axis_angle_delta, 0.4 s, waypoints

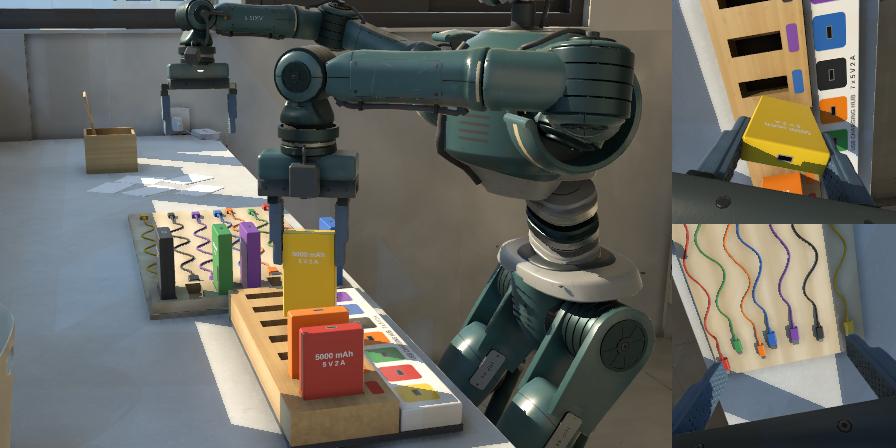R 496 -387 186, 0 11 -99, 100 2 0, 110. L 450 332 138, -1 0 -100, -93 36 1, 62. Base. Camera 675 1311 431, -25 -94 -25, -97 25 1

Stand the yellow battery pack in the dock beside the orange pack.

right position: 0.0 0.0 0.0
left position: 2.0 7.2 -0.4; rotation: 0.02 0.00 1.00 20.4; gripper: 5.2
base: 0.0 0.0 0.0
